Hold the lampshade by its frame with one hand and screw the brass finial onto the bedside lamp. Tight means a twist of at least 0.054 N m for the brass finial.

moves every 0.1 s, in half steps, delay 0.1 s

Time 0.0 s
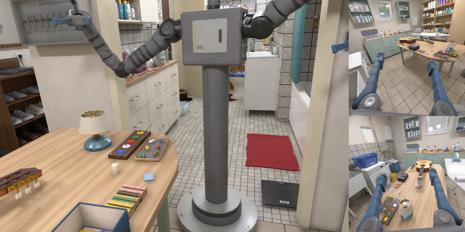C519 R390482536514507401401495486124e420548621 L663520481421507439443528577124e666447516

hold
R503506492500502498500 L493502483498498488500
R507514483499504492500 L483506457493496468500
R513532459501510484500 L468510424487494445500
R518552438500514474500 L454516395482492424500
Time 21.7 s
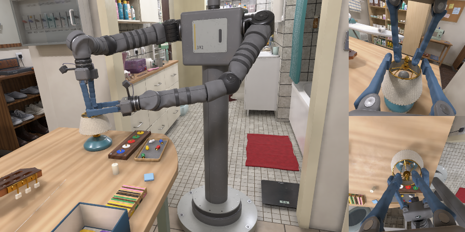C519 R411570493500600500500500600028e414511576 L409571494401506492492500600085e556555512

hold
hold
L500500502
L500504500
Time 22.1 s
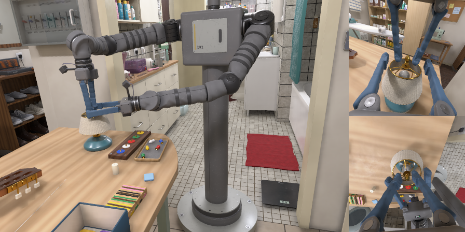C519 R411570493500600500500500600028e414511576 L409571494401507492492500600102e556555512

hold
hold
L500502500
hold
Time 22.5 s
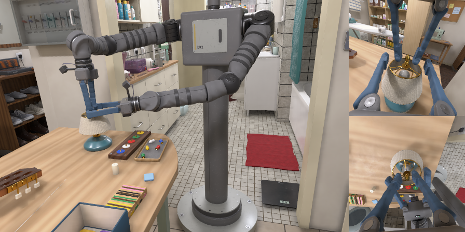C519 R411570493500600500500500600028e414511576 L409572494401507492492500600102e556555512

hold
L500500500500500500487
hold
hold
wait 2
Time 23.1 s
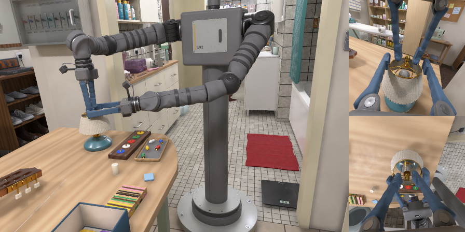C519 R411570493500600500500500600028e414511576 L409572494401507492492500600091e556556512

hold
L500502500500500500497
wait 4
R500500500500508500483
R500500502500522500500
R500500502498556500500
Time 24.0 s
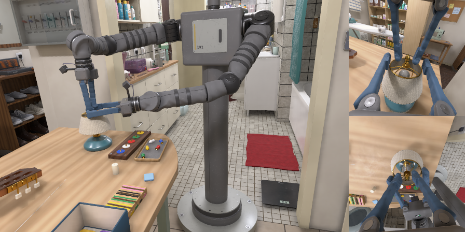C519 R411570493500600500502500600028e414511576 L409572494401507492492500600091e556556512

R500500500500592500500
R500500500500618500500
R500500500500632500500e502512498
R500500500500636500500e500504500
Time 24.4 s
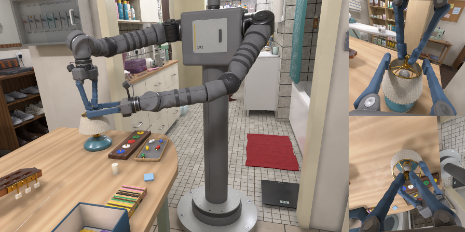C519 R411570494500600500549500587014e415513577 L409572494401507492492500600091e556556512

R500500500500636500500e500498502
R500500500500636500500
R500500500500638500500
R500500500500638500500
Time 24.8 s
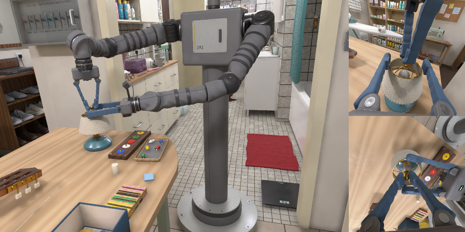C519 R411570493500600500598500520014e415515577 L409572494401507492492500600091e556556512

R500500500500630500500
R500500500500594500500
R500500500500554500500
hold
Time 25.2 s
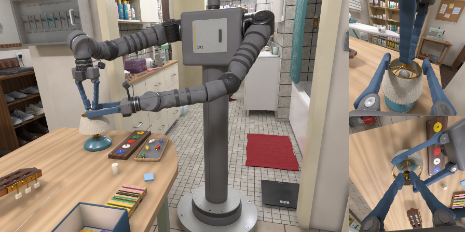C519 R411570493499600500593500463014e416518576 L409572494401507492492500600091e556556512

hold
hold
hold
R500500500500492498507
R500500500500478498500
